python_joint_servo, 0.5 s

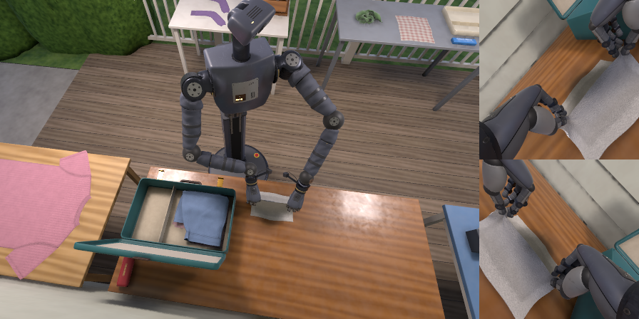R joints 29 19 -73 87 -5 -69 81, 484 -45 75, 3 0 -100, 99 -10 3, 0, tips 16 33 124, 21 47 125, 3 45 124, -12 47 122, -28 49 109. L joints 67 28 -121 68 51 -7 36, 570 127 74, 3 -2 -100, -73 69 -3, 0, tips 15 -37 124, 22 -51 126, 7 -50 126, -13 -47 122, -28 -49 109. Torso joints 874. Base. Camera 867 -259 1392, -45 14 -88, 29 96 0
right.servo_j([0.504, 0.333, -1.274, 1.511, -0.095, -1.205, 1.408])
right.gripper.move(0.000)
right.move_thumb(0.016, 0.033, 0.124)
right.move_index(0.021, 0.047, 0.125)
right.move_middle(0.003, 0.045, 0.124)
right.move_ring(-0.012, 0.047, 0.122)
right.move_little(-0.028, 0.049, 0.109)
left.servo_j([1.169, 0.482, -2.110, 1.182, 0.898, -0.118, 0.621])
left.gripper.move(0.000)
left.move_thumb(0.015, -0.037, 0.124)
left.move_index(0.022, -0.051, 0.126)
left.move_middle(0.007, -0.050, 0.126)
left.move_ring(-0.013, -0.047, 0.122)
left.move_little(-0.028, -0.049, 0.109)
torso.move(0.874)
base.move(0.000, 0.000, 0.000)

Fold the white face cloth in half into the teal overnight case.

right.servo_j([0.565, 0.385, -1.238, 1.733, -0.002, -1.394, 1.341])
right.move_thumb(0.020, 0.066, 0.108)
right.move_index(0.018, 0.028, 0.115)
right.move_middle(0.005, 0.037, 0.120)
right.move_little(-0.028, 0.050, 0.109)
left.servo_j([1.332, 0.589, -2.111, 1.423, 0.934, -0.242, 0.628])
left.move_thumb(0.020, -0.075, 0.105)
left.move_index(0.018, -0.028, 0.115)
left.move_middle(0.005, -0.039, 0.119)
left.move_little(-0.027, -0.049, 0.109)
